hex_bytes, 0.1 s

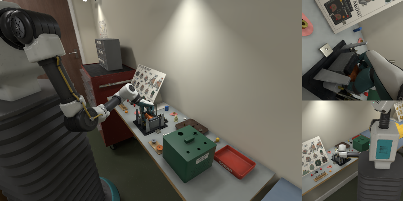R -24 492 737, 21 90 -39, 80 7 60, 29, tips 19 17 124, 17 77 126, 6 45 62, -10 43 56, -22 42 50. Base. Camera 1333, -1 44 90, 100 3 0

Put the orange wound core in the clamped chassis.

806801816800800800D5980172683A7F38E1841800800800800800800800800800800800800
